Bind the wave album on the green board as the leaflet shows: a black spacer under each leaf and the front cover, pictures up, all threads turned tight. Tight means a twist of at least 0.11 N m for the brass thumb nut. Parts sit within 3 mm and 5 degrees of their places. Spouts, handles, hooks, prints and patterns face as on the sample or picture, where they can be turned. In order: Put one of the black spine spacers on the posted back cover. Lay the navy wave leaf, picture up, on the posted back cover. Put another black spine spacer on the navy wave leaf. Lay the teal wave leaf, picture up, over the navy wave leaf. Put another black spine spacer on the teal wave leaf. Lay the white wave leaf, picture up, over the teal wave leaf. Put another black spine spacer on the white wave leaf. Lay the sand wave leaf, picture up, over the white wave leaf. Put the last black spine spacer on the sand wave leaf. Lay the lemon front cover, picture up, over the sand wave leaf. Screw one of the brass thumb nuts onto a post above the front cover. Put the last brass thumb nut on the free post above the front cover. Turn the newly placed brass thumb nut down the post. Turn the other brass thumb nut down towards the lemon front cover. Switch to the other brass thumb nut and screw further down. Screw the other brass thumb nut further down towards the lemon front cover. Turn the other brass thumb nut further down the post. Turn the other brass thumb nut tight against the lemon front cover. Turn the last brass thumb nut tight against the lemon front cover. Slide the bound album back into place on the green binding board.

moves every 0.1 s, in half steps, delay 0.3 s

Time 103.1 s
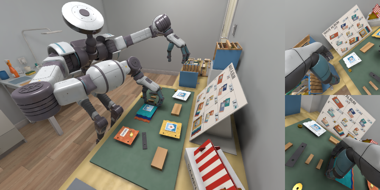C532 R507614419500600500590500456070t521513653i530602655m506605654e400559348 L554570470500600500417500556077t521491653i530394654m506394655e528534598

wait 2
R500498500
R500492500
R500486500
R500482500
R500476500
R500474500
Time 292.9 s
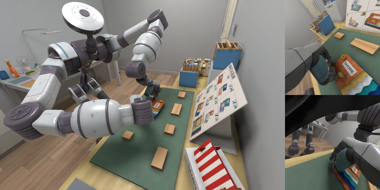C532 R482617398495591542490458590005t521545654i529571655m506571654e383580345 L510616425497600496435495424005t524462633i527427635m509447590e524511500

L503502500500594500500i504521488m500500496e536516569
L504502499499606501500e549540590
L504502499499610501500i504521487m500500497e547540603
L504502499499610501500
L501502499499610501500m500499498e529520610
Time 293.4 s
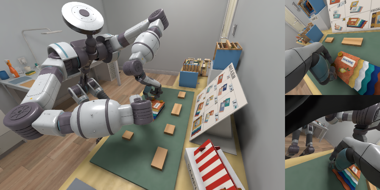C532 R482616398495591542490458590005t521545654i529571655m506571654e383580345 L510616425495600499408495462004t525461634i527427636m509446583e527512508

L500502497499610501500
L500502497499608501500m500498498e518516605
L503502497499598501500
L501504499499590501500e507512569
L501504499497582503500
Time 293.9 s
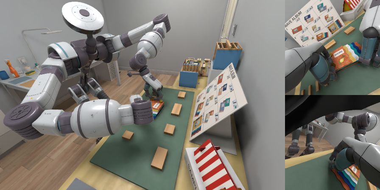C532 R482616398495591542490458590005t521545654i529571655m506571654e383580345 L511616424496600504416494554004t525461634i527427636m509445580e536518533

L500504500497572503500e502506535
L500504500500564503500
L499504499500560503500
L500504497500560503500e513546510
L500502497500560503500e521586510
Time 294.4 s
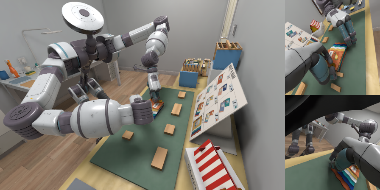C532 R482616398495591542490458590005t521545654i529571655m506571654e383580345 L511616423500600505478495597005t525460634i527427636m509444578e537521548

L499502499500560503500e523598508
L499502499500562503500
L499502499501568501500
L497502500501574501500
L497502500501582501500e505550452
